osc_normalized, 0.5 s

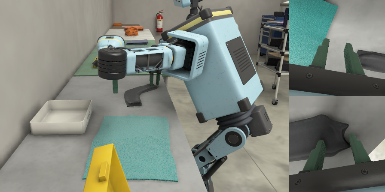R 433 -155 823, 3 9 -100, -24 -97 -9, 45. L 357 330 932, 1 0 -100, 68 -74 1, 30. Base. Camera -416 1259 1330, 52 -79 -34, -84 -55 -1

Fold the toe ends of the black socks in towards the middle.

[-0.002, 0.010, -0.062, 0.000, 0.000, 0.000, 0.18, 0.000, 0.003, 0.000, 0.000, 0.000, 0.000, 0.46, 0.000, 0.000, 0.000]
